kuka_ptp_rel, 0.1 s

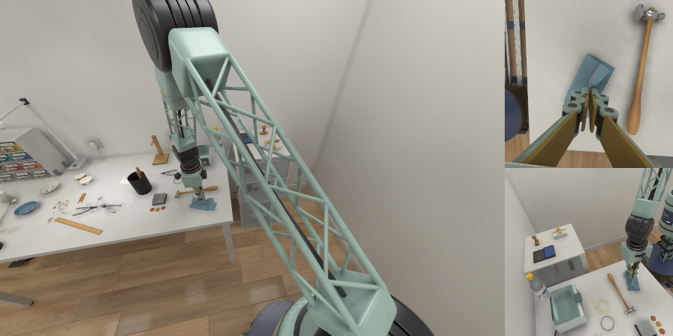R joints -29 50 106 -1 24 123, 697 367 56, 0 -1 -100, 100 -6 0, 2. Torso joints 143. Camera 62 195 829, 73 -14 -67, -19 -98 0

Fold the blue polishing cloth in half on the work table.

PTP_REL {A1 -0.46, A2 -0.79, A3 0.73, A4 -0.06, A5 0.30, A6 2.67}
GRIP(0.0)
